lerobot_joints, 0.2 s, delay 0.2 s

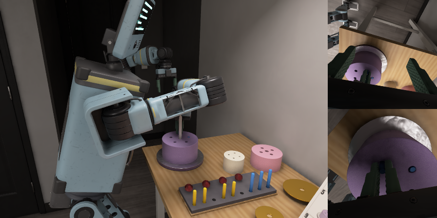R joints 119 4 -105 100 100 -75 35, 381 53 988, 0 0 -100, 84 -54 0, 11. L joints 134 63 -95 114 114 -95 -37, 406 284 1155, 0 -15 -99, 100 0 0, 90. Torso joints 473. Base. Camera -67 -913 1478, 33 88 -33, 93 -36 -1
{"right_j1.pos": 119.3, "right_j2.pos": 3.8, "right_j3.pos": -104.7, "right_j4.pos": 99.6, "right_j5.pos": 99.6, "right_j6.pos": -74.5, "right_j7.pos": 35.4, "right_grip.pos": 10, "left_j1.pos": 133.7, "left_j2.pos": 62.9, "left_j3.pos": -95.2, "left_j4.pos": 113.6, "left_j5.pos": 113.7, "left_j6.pos": -94.6, "left_j7.pos": -37.2, "left_grip.pos": 82, "t1.pos": 472.8, "forward.pos": 0.0, "left.pos": 0.0, "turn_left.pos": 0.0}

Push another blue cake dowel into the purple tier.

{"right_j1.pos": 119.0, "right_j2.pos": 3.7, "right_j3.pos": -105.1, "right_j4.pos": 99.6, "right_j5.pos": 99.1, "right_j6.pos": -74.2, "right_j7.pos": 35.6, "right_grip.pos": 20, "left_j1.pos": 133.7, "left_j2.pos": 62.9, "left_j3.pos": -95.2, "left_j4.pos": 113.6, "left_j5.pos": 113.7, "left_j6.pos": -94.6, "left_j7.pos": -37.2, "left_grip.pos": 82, "t1.pos": 472.8, "forward.pos": 0.0, "left.pos": -0.1, "turn_left.pos": 0.0}
